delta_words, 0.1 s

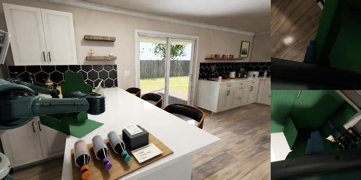R -488 331 887, -51 66 54, -86 -37 -36, 0. L -706 445 1068, 0 100 0, 88 0 -47, 9. Base. Camera 466, 0 20 98, 100 1 0

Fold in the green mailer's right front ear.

R down 3 near 47 tipnear 12 cw 4 tipleft 12 L down 1 tipaway 0 close 9
